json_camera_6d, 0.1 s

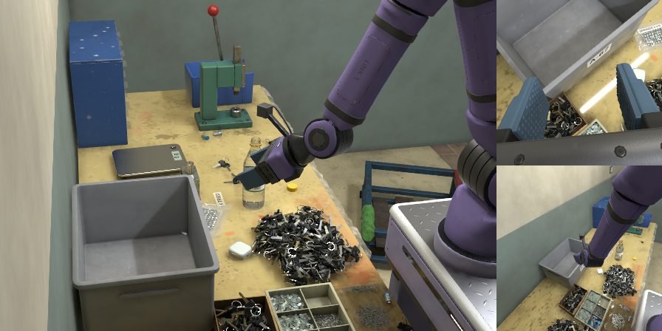R 11 10 1393, -75 34 57, 36 -53 77, 66. Camera 1060, 3 -87 -49
{"arm": {"position": [0.011, 0.010, 1.393], "rotation": [-0.564, -0.780, -0.273, 0.355, -0.527, 0.772], "gripper": 0.066}}

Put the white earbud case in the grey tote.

{"arm": {"position": [0.002, 0.028, 1.454], "rotation": [-0.597, -0.783, -0.174, 0.422, -0.491, 0.762], "gripper": 0.066}}
